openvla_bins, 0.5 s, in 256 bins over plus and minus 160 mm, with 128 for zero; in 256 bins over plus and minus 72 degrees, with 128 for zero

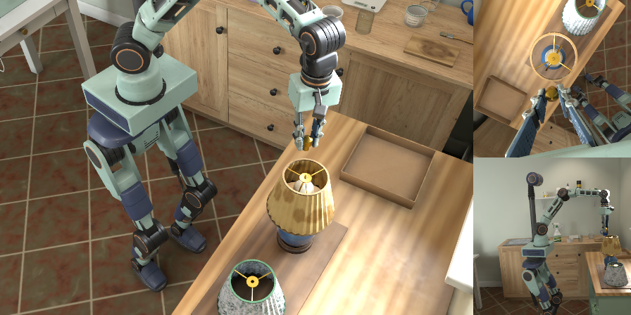R 163 -42 1136, 1 66 75, -96 21 -17, 25. Base. Camera 1174, 0 -65 -76

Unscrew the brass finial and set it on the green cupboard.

129 80 193 128 151 154 0 128 128 128
